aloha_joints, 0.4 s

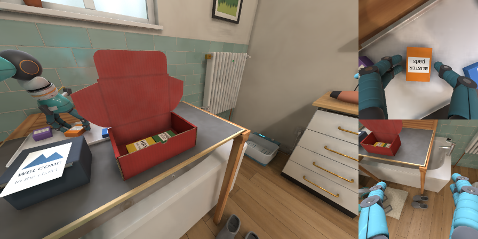R joints 22 62 19 94 100 -84 44, 482 -398 236, 45 63 -63, 81 -58 0, 126, tips 0 -75 146, 12 74 147, -12 74 147. L joints 44 56 -24 76 56 -77 109, 572 436 39, 29 2 -96, 8 -100 0, 64, tips 0 41 145, 12 -40 147, -12 -40 147. Torso joints 471. Base. Head 4 27. Camera 199 6 280, 89 6 -46, 7 -100 0
[0.774, 0.974, -0.412, 1.318, 0.977, -1.347, 1.896, 0.50, 0.000, 0.041, 0.145, 0.012, -0.040, 0.147, -0.012, -0.040, 0.147, 0.377, 1.076, 0.329, 1.645, 1.739, -1.459, 0.766, 1.00, 0.000, -0.075, 0.146, 0.012, 0.074, 0.147, -0.012, 0.074, 0.147, 0.471, 0.000, 0.000, 0.000, 0.068, 0.476]

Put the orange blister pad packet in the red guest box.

[0.772, 0.973, -0.412, 1.319, 0.975, -1.344, 1.897, 0.43, 0.000, 0.036, 0.145, 0.012, -0.035, 0.147, -0.012, -0.035, 0.147, 0.377, 1.075, 0.329, 1.644, 1.739, -1.459, 0.766, 1.00, 0.000, -0.075, 0.146, 0.012, 0.074, 0.147, -0.012, 0.074, 0.147, 0.471, 0.000, 0.000, 0.000, 0.067, 0.477]
